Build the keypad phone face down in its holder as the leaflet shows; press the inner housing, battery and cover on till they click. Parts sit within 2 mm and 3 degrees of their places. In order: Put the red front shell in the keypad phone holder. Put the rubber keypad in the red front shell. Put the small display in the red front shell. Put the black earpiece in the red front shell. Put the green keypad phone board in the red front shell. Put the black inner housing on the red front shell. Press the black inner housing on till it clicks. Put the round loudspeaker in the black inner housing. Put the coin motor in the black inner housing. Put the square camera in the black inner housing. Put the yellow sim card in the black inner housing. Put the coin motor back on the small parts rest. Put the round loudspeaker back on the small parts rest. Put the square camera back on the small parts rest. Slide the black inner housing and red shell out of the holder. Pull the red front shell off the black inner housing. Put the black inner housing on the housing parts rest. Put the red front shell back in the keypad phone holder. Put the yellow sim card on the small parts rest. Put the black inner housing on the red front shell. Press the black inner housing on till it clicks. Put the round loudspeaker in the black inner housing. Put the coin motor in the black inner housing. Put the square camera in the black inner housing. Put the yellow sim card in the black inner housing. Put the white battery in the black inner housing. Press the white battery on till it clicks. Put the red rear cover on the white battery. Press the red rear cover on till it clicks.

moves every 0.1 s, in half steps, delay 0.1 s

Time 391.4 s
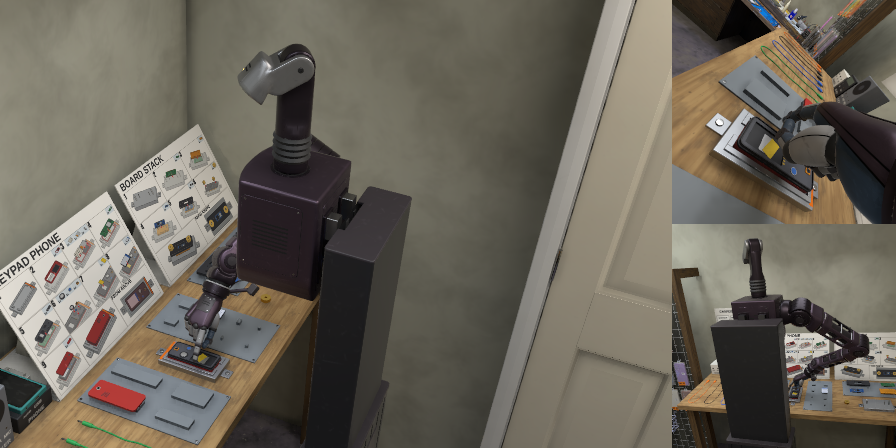C532 R451796586492599487456485411000t528565579i524592602m504534554r492532549l482531546e502716646

R520522531483520508500
R513522518486514508500
R506520509491508506500
R501516501494506503500
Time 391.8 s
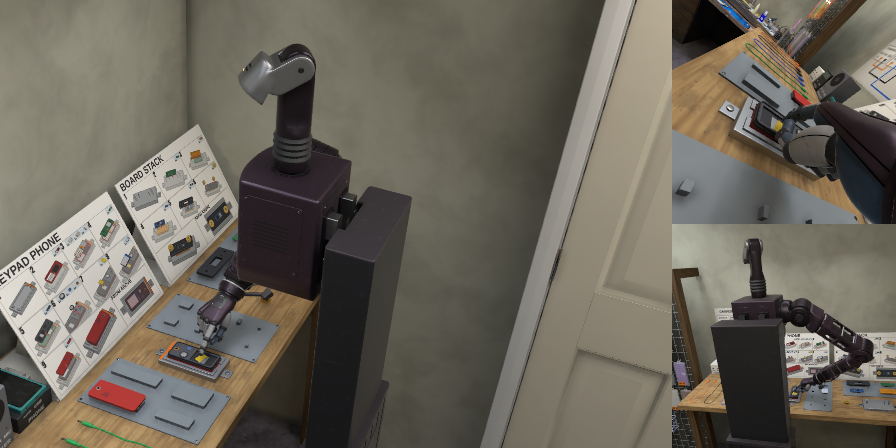C532 R454801591486596478448473419000t528565579i524592602m504534554r492532549l482531546e513720643

R499512499
R499506499
R499502499
hold
